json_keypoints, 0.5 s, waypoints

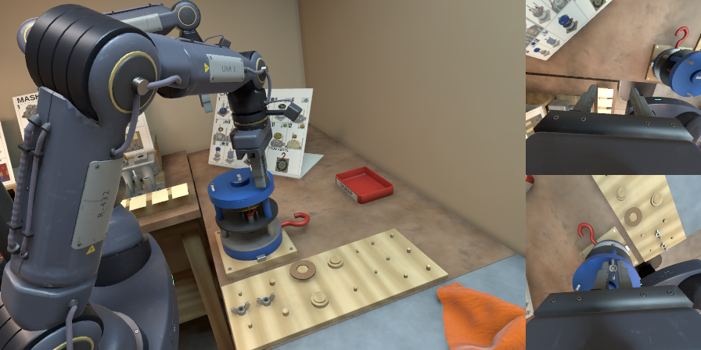R 424 40 205, 0 0 -100, -50 -86 0, 15. L 370 346 314, 0 0 -100, 1 -100 0, 62. Base. Camera 300 -563 525, 19 87 -45, 95 -28 -16
{"right": {"points": [423.7, 39.3, 325.2, 432.4, 54.6, 205.2, 414.9, 24.7, 205.2]}, "left": {"points": [369.5, 346.2, 433.6, 370.2, 305.6, 313.5, 369.6, 387.2, 313.7]}, "base": [0.0, 0.0, 0.000]}

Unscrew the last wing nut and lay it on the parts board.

{"right": {"points": [423.7, 37.7, 340.5, 424.8, 47.7, 220.5, 422.0, 27.8, 220.5]}, "left": {"points": [371.3, 307.1, 438.0, 371.2, 266.2, 318.0, 371.2, 347.8, 318.0]}, "base": [0.2, 0.3, 0.000]}
